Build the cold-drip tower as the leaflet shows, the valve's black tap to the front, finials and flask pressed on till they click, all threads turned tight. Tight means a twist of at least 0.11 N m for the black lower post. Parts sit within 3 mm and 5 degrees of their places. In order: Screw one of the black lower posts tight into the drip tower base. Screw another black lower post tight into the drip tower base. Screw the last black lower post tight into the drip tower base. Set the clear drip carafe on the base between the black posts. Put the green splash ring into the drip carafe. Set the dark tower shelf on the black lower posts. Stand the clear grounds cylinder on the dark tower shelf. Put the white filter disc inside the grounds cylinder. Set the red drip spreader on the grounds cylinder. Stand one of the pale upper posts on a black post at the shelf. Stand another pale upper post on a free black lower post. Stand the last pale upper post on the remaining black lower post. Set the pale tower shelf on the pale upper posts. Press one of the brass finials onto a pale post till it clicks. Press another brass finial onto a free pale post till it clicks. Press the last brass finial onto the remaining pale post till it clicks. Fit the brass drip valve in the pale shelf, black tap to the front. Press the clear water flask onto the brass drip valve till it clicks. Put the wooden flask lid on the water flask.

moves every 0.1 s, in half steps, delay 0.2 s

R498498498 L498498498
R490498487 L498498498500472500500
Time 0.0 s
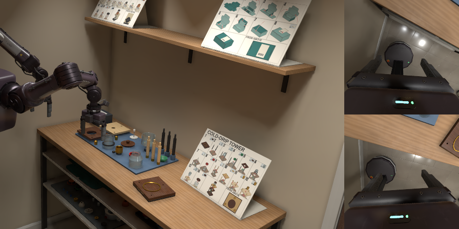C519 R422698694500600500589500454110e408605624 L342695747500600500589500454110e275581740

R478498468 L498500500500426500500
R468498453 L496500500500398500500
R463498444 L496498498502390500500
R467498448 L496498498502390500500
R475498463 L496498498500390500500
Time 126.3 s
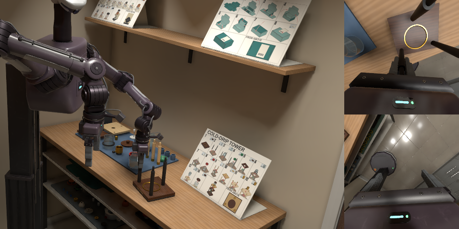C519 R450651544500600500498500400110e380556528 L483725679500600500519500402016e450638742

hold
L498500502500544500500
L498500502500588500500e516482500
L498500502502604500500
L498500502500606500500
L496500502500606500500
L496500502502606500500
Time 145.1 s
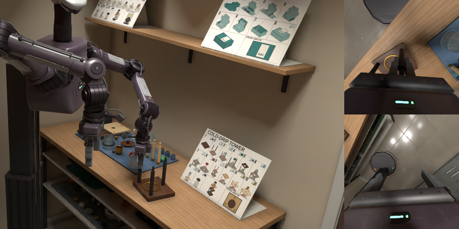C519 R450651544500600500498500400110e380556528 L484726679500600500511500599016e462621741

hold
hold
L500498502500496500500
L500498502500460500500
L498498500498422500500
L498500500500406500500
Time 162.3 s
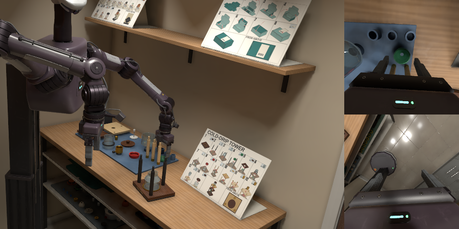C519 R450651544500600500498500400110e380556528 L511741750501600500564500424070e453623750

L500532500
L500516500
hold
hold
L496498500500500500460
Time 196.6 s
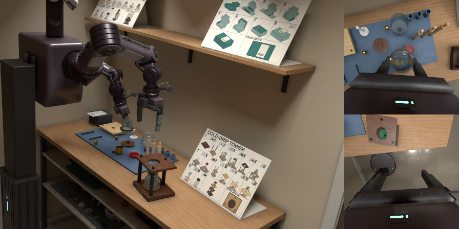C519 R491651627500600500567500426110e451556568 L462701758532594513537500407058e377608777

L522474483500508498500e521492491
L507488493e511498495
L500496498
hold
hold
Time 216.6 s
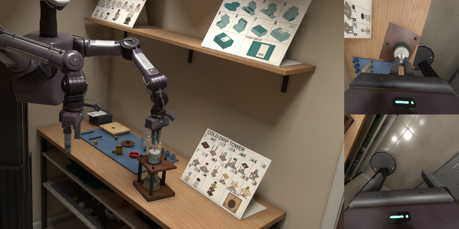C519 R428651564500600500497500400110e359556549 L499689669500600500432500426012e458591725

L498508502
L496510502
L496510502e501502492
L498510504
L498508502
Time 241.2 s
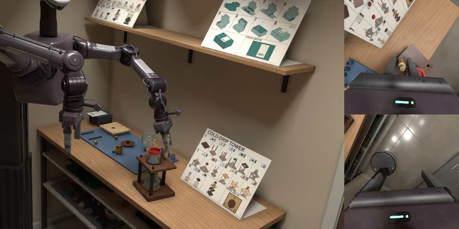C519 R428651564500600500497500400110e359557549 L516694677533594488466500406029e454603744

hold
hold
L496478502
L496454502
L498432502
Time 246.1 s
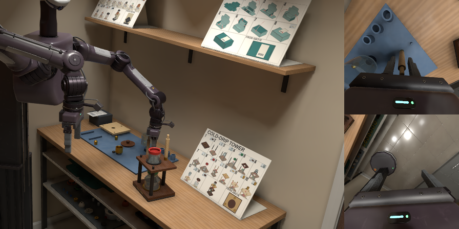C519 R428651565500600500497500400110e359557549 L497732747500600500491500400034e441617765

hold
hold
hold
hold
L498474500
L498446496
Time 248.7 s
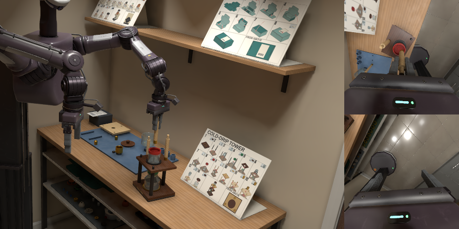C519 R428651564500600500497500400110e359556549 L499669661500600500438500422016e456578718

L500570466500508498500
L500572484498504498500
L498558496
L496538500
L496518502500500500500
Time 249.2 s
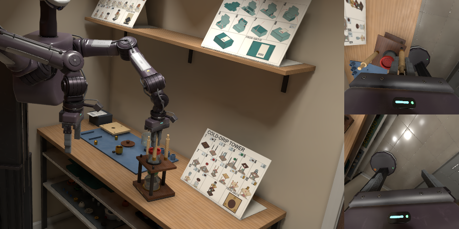C519 R428651564500600500497500400110e359557549 L500685651500600500433500426016e456588708

hold
hold
hold
hold
hold
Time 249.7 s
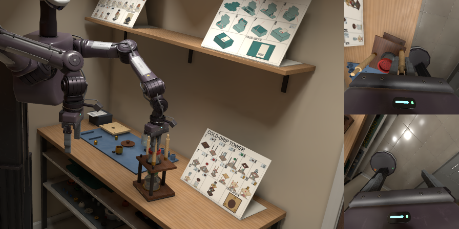C519 R428651564500600500497500400110e359557549 L499689651500600500432500426016e457591706

L497498506
L497498506
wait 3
L498500502
L498504502
L496508502
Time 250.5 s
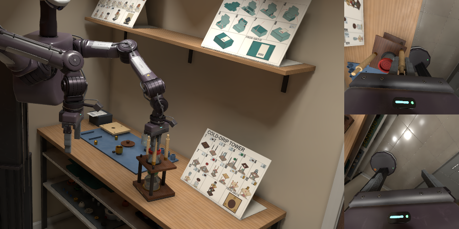C519 R428651564500600500497500400110e359557549 L500689651500600500433500426016e457591707

L496508502
L496508502
L497510504
L497510504
L496510502
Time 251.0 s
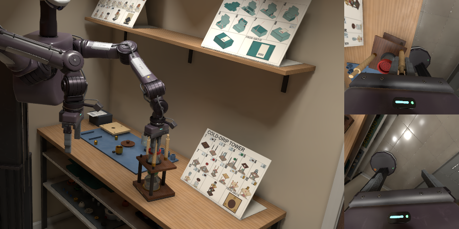C519 R428651564500600500497500400110e359557549 L500691651500600500433500426016e457592706

L498510502
L498508504
L497508504
L496508502
L496506502
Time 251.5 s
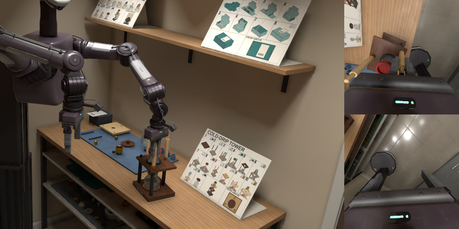C519 R428651564500600500497500400110e359557549 L500694651500600500433500426016e457595706

hold
hold
L498498502
hold
hold
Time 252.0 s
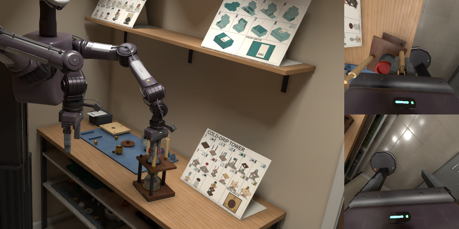C519 R428651564500600500497500400110e359557549 L500695651500600500433500426016e457595706

hold
L496500502500500498513
hold
L498500502500500500500
hold
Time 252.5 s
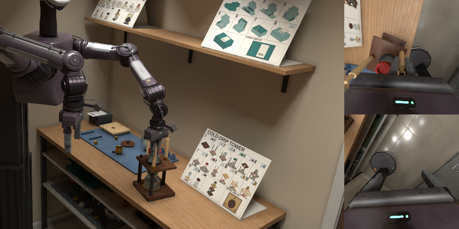C519 R428651564500600500497500400110e359557549 L500695651500600500433500426016e457595706

L498496502
L497484504
L495470505
L494448503
L496428502500500500505
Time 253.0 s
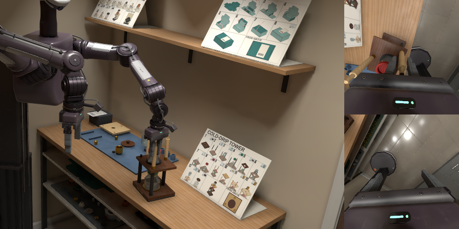C519 R428651564500600500497500400110e359557549 L500693651500600500433500426029e457593707

L496428502
L496440502
L498456502
L498468504
L496482502
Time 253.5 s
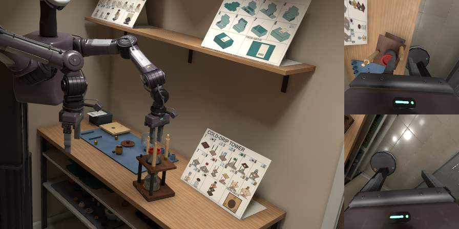C519 R428651564500600500497500400110e359557549 L499676651500600500432500426034e456584709

hold
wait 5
L496500502
hold
hold
hold
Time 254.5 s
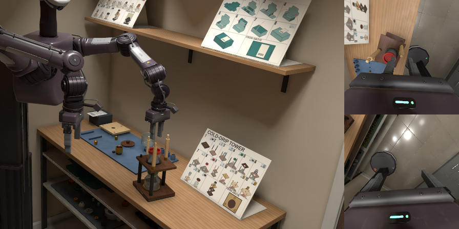C519 R428651564500600500497500400110e359557549 L499674651500600500433500426034e456583709

B498503508
B494508524
B489515542
B486519554
L494496515498500498500 B484521559
B485520556
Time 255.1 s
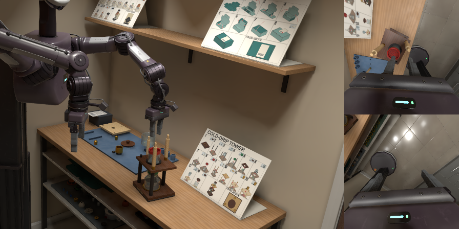C519 R434652574500600501506501400110e368557555 L497674667500600501439500420034e446583726

B488517546
B493510530
B497503512
hold
hold
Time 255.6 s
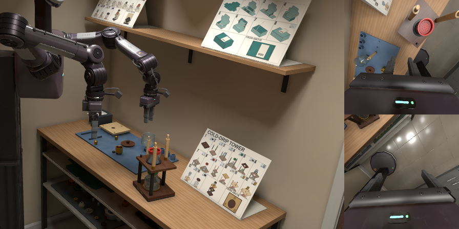C519 R441651598500600500522500403110e378556564 L488673700501600499453500412034e432583744

L498500500
hold
hold
hold
hold
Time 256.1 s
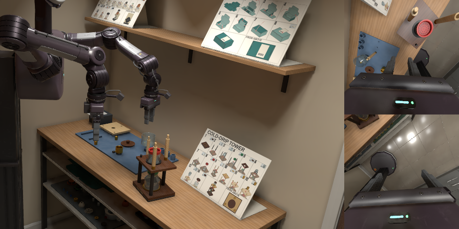C519 R442651596500600500522500403110e378557564 L489674698501600500453500412034e432583744

hold
hold
L499514522498492496500
L498528551497484492500
L499544577495478489500
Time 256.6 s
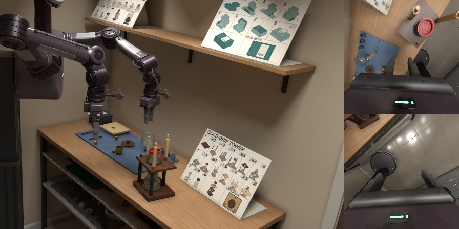C519 R442651596500600500522500403110e378557564 L489674698501600500454500411034e431584746

L499556591494472487500
L501560595494470485500
L503558590496470484500e473532574
L501560591498470484500e471530564
L501560591498470484500e469532560
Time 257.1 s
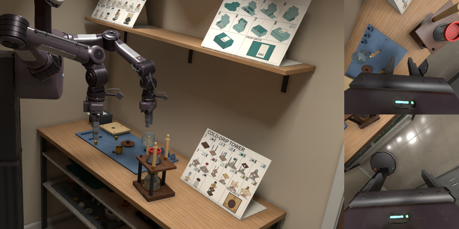C519 R442651597500600500523500403110e378557564 L490688720513599497477500403034e426592768

L501558595498468482500e468534554
L501556595500470484500
L500552587500474486500
L501544574500476486500
L501532554501482490500
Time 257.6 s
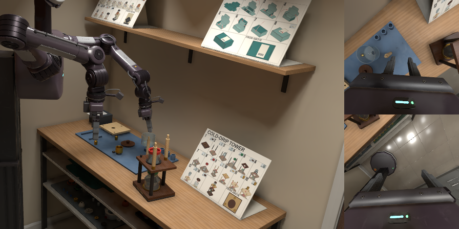C519 R442651596500600500522500403110e378557564 L491703743527596501503500400034e419599780

L500520534501490494500
L498508516
L497502504500498498500
L498498500
hold
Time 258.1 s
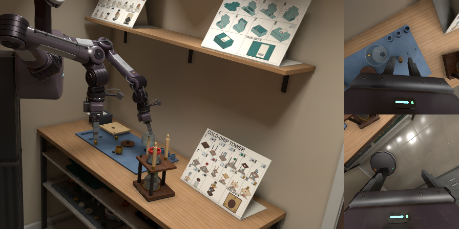C519 R442651596500600500522500403110e378557564 L491712756534594506517500401034e414605786

hold
hold
hold
L500498500
hold
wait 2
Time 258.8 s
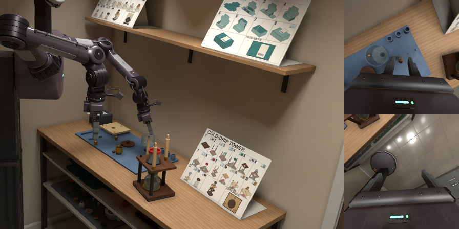C519 R442651596500600500522500403110e378557564 L492712756534594506517500402034e414605786

L494514503e507504491
L494530503
L494548503500500502500
L496560500
L498560500
L498552500
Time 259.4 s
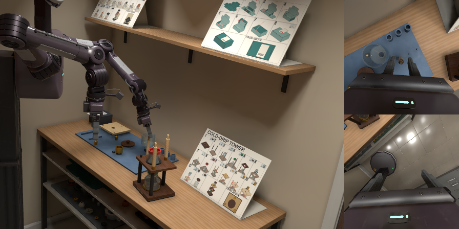C519 R442651596500600500522500403110e378556564 L491720756533594506517500402034e416610782

L496538502e506524483
L496526500e506514485
L498512500
L498502500
hold
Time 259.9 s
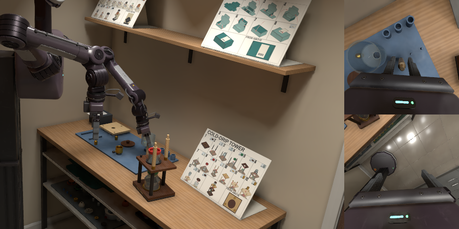C519 R442651596500600500522500403110e378557564 L491731756533594506517500402034e417616779

L496498502500500498466
hold
L498500500500500500500
L498500500
hold
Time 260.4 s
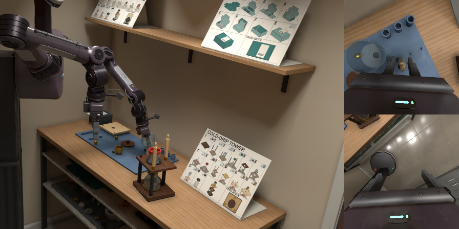C519 R442651596500600500522500403110e378556564 L491732756534594506517500402033e417616779

hold
hold
hold
L498478500
L498456498
L496444480500504500500
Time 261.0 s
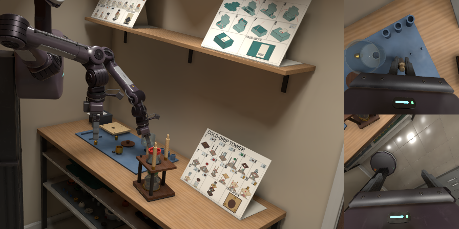C519 R442651596500600500522500403110e378557564 L491730756534594506517500402016e417615779

L493442459500510500500e508464501
L494438434500516500500
L494440416500520500500
L493444408500522500500
L493444406500524500500e524474469
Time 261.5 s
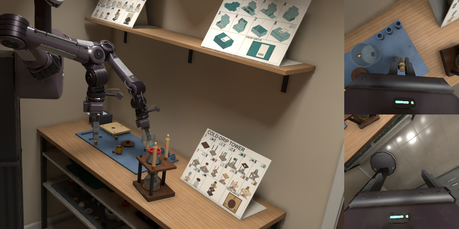C519 R442651596500600500522500403110e378556564 L490714742534594502506500400016e418606780

L493448406500524500500e526472465
L492450404500522500500e526476463
L492450404500522500500e527476458
L492450404500524500500
L490450404498524500500
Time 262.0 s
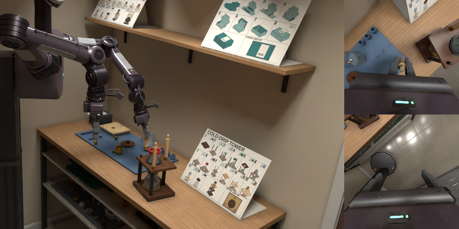C519 R442651596500600500522500403110e378556564 L489702718534594496486500401016e423600774

L490452404500524500500
L490456404500524500500e521480443
L493460406500522500500e521480437
L492470416500520500500e517490442
L492484432500516500500e512500452
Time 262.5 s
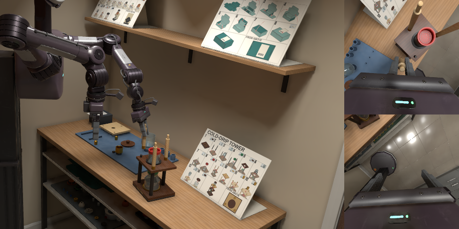C519 R442651596500600500523500403110e378557564 L487689691532594488464500407016e429595761

L495502458498510500500e508506467
L496514482498506500500
L497512494
hold
hold
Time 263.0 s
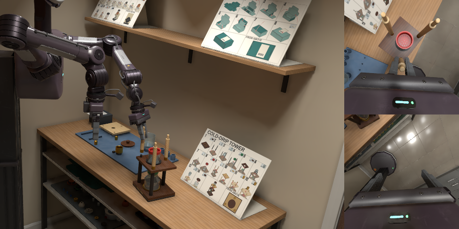C519 R442651596500600500523500403110e378556564 L486688678530594484454500411016e432594750

L496498502
hold
hold
L496500502
L494502503
L494506501
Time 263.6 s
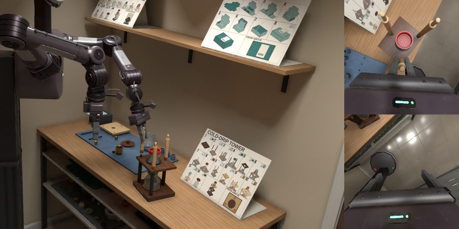C519 R442651596500600500522500403110e378556564 L486688678530594484454500411016e432594750

L496508500
L496508500
L498508502
L498510502
L496510502
